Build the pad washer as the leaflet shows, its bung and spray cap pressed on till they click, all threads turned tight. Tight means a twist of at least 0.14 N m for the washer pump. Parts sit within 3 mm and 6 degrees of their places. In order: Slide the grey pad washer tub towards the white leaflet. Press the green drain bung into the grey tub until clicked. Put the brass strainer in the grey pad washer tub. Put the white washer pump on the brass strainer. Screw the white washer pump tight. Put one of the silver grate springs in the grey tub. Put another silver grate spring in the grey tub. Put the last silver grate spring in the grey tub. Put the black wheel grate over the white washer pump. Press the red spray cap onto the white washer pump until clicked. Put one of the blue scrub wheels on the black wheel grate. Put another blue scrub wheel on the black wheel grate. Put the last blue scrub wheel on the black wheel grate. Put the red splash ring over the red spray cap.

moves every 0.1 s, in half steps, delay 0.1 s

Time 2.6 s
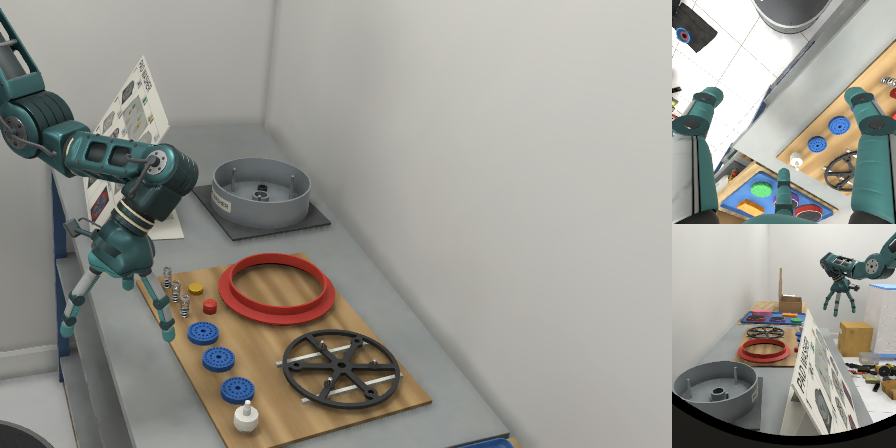C528 R444690513500600500581500559148t500416653i573542653m427542653e401636556

hold
R499498504500496500500t500506500i495497500m505497500
R498496512502488502500t500512500i490494500m510494500
R498494524503478505500t500511500i490494500m510494500
R498492534505468505500t500509500i491495500m509495500
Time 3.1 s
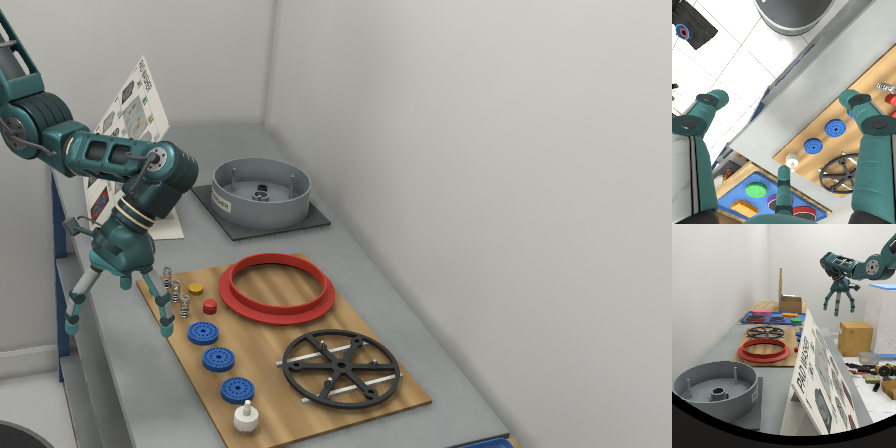C528 R444689515498600501575501566130t500426653i564537653m436537653e401637558

R499490544507458507500t500506500i491495500m509495500
R499488557507448507500t500505500i491495500m509495500
R497484564509440508500t500505500i491495500m509495500
R494484570511436508500t500507500i491495500m509495500
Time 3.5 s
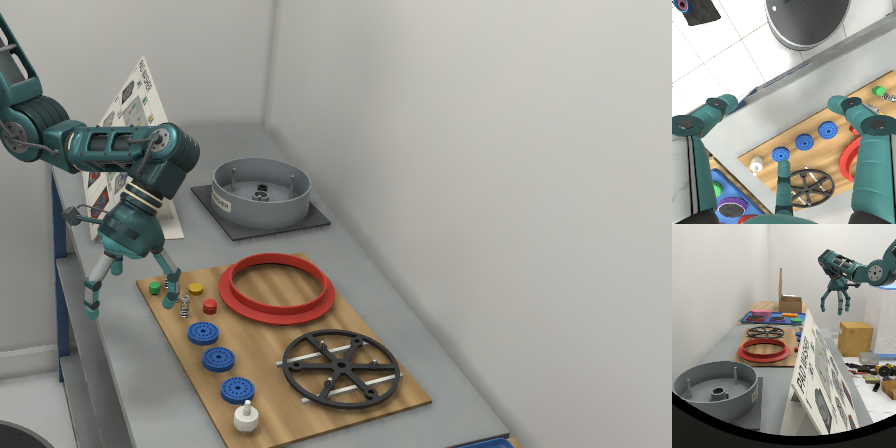C528 R443687527492600505545499589110t500434653i554531653m446531653e397643565

R494484574511434508500t500508500i491495500m509495500
R493484576511434508500t500508500i490494500m510494500
R493482578511434506500t500508500i490494500m510494500
R491482580512434504500t500508500i490494500m510494500
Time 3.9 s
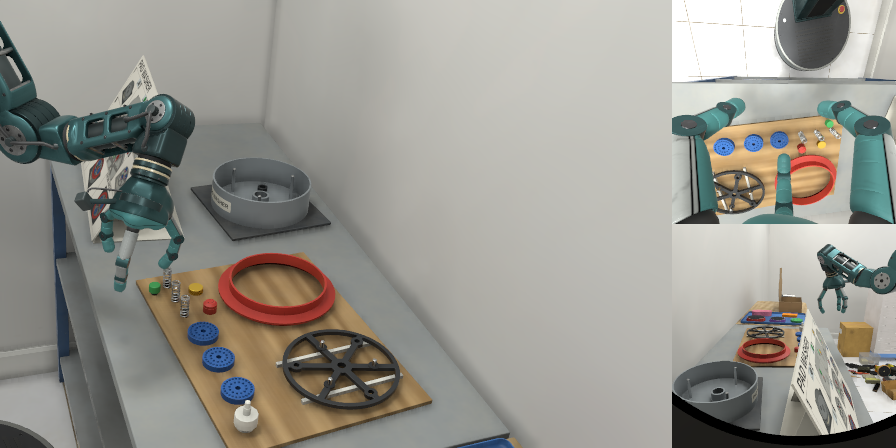C528 R442683544483598506496493600087t500443653i543525653m457525653e391648574

R488482583510434502500t500508500i490494500m510494500
R488480585510434500500t500508500i489494500m511494500
R485480589510434500500t500511500i489494500m511494500
R483480592509434497500t500512500i495497500m505497500
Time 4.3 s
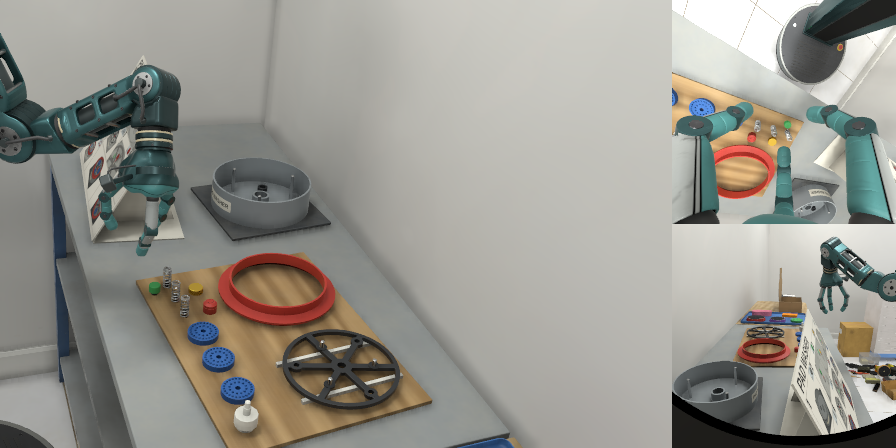C528 R439678563480598503448487584061t500454653i530518653m470518653e384652581

R480476596507434493500t500513500i496498500m504498500
R477470602508434491500t500506499i498499499m502499499
R472464605508436487500t500513496i481489492m519489492
R470458610507438485500t500503500i499499500m501499500
